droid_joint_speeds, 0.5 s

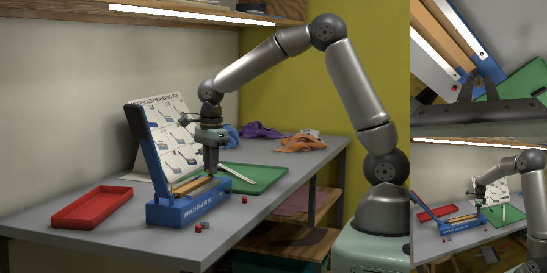R joints -4 20 0 104 0 57 -53, 525 31 92, 0 0 -100, 83 -56 0, 23. Torso joints 387. Camera -116 1472 452, 41 -90 -17, -91 -42 1

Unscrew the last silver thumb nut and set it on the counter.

[0.22, 0.00, 0.26, 0.00, -0.11, 0.00, -1.86, 1.00, 0.000]
